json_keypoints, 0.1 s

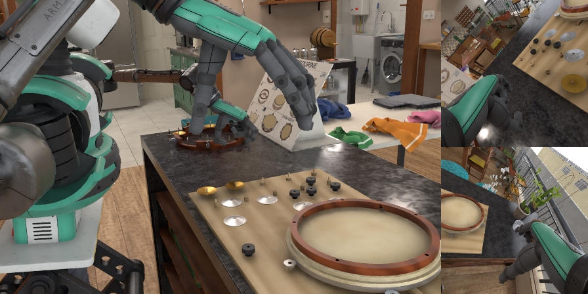R 302 -394 329, 5 -2 -100, 96 -29 5, 96, tips 15 -12 123, 21 106 124, 4 106 125, -13 107 122, -28 104 102. L 425 275 85, 1 0 -100, -98 19 -1, 31, tips 16 -15 108, 16 -79 109, 6 -44 74, -10 -40 66, -21 -39 59. Base. Camera 193 -840 444, 16 94 -30, 98 -19 -6
{"right": {"points": [295.8, -391.8, 448.4, 246.2, -377.2, 325.6, 357.2, -410.6, 331.6], "thumb": [15.0, -12.0, 123.1], "index": [21.1, 105.6, 124.2], "middle": [4.0, 106.3, 125.3], "ring": [-12.5, 106.7, 121.6], "little": [-28.1, 104.4, 102.2]}, "left": {"points": [424.8, 274.8, 205.1, 400.3, 279.3, 85.0, 450.6, 269.8, 85.2], "thumb": [15.6, -15.1, 108.2], "index": [15.6, -78.9, 108.7], "middle": [6.0, -43.7, 73.8], "ring": [-10.1, -40.2, 65.9], "little": [-21.0, -38.8, 59.1]}, "base": [0.0, 0.0, 0.000]}

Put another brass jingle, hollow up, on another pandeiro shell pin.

{"right": {"points": [296.2, -391.9, 448.1, 246.5, -377.2, 325.3, 357.4, -410.6, 331.2]}, "left": {"points": [410.6, 216.0, 202.8, 386.0, 223.8, 82.9, 434.3, 206.9, 82.8], "thumb": [15.5, -15.0, 108.1], "index": [15.3, -79.0, 108.7], "middle": [6.1, -43.7, 73.9], "ring": [-10.2, -40.2, 65.5], "little": [-21.5, -39.0, 58.9]}, "base": [0.1, -0.1, 0.000]}
